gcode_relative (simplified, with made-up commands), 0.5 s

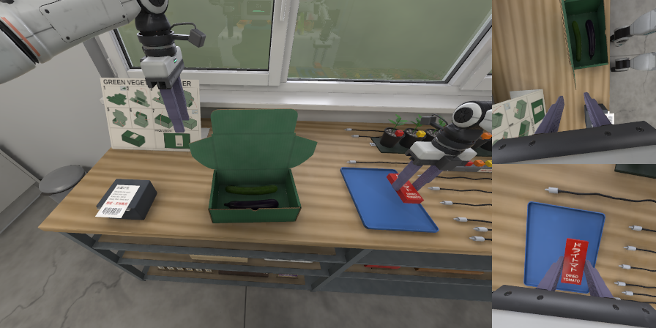R 514 -526 74, 0 0 -100, -5 -100 0, 50. L 583 177 273, 0 0 -100, -100 -2 0, 50. Base. Head 0 45. Camera 151 0 541, 71 0 -71, 0 -100 0

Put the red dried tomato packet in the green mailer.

T1 G91 G1 X-19.1 Y139.5 Z37.0 A0.3 B1.4 C2.0 S48.2
